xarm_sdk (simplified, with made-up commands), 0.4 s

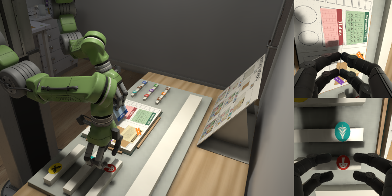R 527 -202 71, 0 0 -100, -1 100 0, 36, tips 19 -26 131, 18 26 130, -18 26 130, -18 -26 131. L 438 32 105, 40 1 -92, 92 1 40, 0, tips 19 2 144, 18 -10 144, -18 -13 145, -18 -1 145. Base. Camera 868 -663 657, -35 77 -53, 90 43 5
right.set_servo_cartesian([526.6, -202.2, 70.6, -179.9, 0.0, -179.4])
right.set_gripper_position(242)
right.move_thumb(18.7, -26.4, 130.9)
right.move_index(18.4, 25.5, 130.4)
right.move_middle(-18.4, 25.6, 130.3)
right.move_ring(-18.4, -25.6, 130.7)
left.set_servo_cartesian([438.1, 32.4, 105.2, 156.6, 0.0, 90.8])
left.set_gripper_position(0)
left.move_thumb(18.6, 2.1, 144.2)
left.move_index(18.4, -10.4, 144.3)
left.move_middle(-18.4, -13.4, 144.9)
left.move_ring(-18.4, -1.5, 144.9)
base.move(0.0, 0.0, 0.0)

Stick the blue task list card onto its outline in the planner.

right.set_servo_cartesian([526.5, -202.3, 70.5, -179.9, 0.1, -179.4])
right.set_gripper_position(244)
right.move_thumb(18.7, -26.4, 131.0)
right.move_index(18.4, 25.8, 130.5)
right.move_middle(-18.4, 25.9, 130.4)
right.move_ring(-18.4, -25.4, 130.4)
left.set_servo_cartesian([409.6, -4.9, 88.5, 157.6, -0.1, 90.3])
left.move_thumb(18.6, -3.3, 141.5)
left.move_index(18.4, -1.4, 140.5)
left.move_middle(-18.4, -1.7, 140.4)
left.move_ring(-18.4, -13.3, 138.7)
